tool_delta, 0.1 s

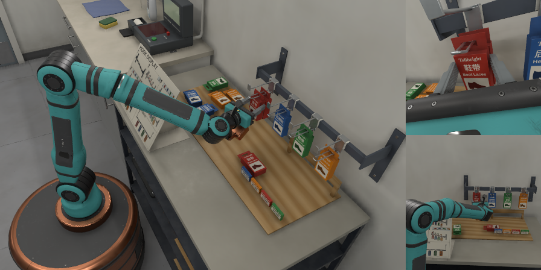R 226 815 1044, 71 0 70, 70 1 -71, 59. Base. Camera 1031, 2 69 73, 100 -3 0

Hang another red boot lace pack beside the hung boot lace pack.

R499500500500500500510 B500500500
